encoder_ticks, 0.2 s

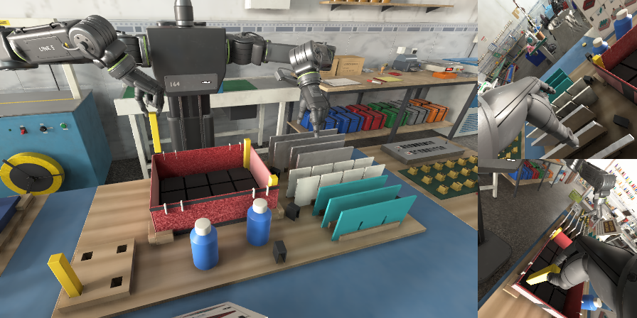R joints 99 59 -87 119 118 -69 -31, 400 -135 258, -4 -6 -100, -1 100 -6, 7, tips 13 25 104, 13 50 105, 5 38 53, -9 36 47, -17 33 44. L joints 74 73 -68 123 61 -74 52, 494 283 208, 0 0 -100, -100 0 0, 61, tips 13 11 103, 13 -89 104, 5 -37 62, -8 -34 56, -18 -33 50. Torso joints 730. Base. Camera 1034 -86 482, -82 25 -52, 28 96 1
3171,2720,1061,3401,3390,1262,1691,7,13,25,104,13,50,105,5,38,53,-9,36,47,-17,33,44,2886,2878,1271,3449,2741,1211,2635,61,13,11,103,13,-89,104,5,-37,62,-8,-34,56,-18,-33,50,730,0,0,2048

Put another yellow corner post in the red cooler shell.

3157,2725,1055,3404,3384,1271,1675,0,14,38,100,15,38,101,5,38,52,-9,36,47,-17,33,45,2886,2877,1271,3449,2741,1211,2635,61,13,10,103,13,-89,104,5,-36,63,-9,-34,56,-18,-33,50,730,0,0,2048
